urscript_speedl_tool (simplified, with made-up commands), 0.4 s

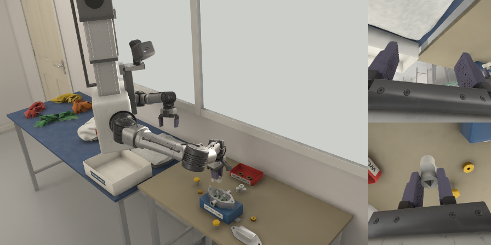R 110 1080 1529, 0 100 0, -72 0 -69, 26. L -153 983 1948, -5 94 -34, 92 -9 -39, 94. Base. Camera 1173, -3 45 89, 100 6 0

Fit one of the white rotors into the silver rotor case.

right: speedl(in_tool([0.148, 0.113, -0.117, 0.00, 0.00, 0.00]), a=5)
right: rq_move(214)
left: speedl(in_tool([0.000, 0.000, 0.000, 0.00, 0.00, 0.00]), a=5)
left: rq_move(0)
set_base([0.000, 0.000, 0.000])
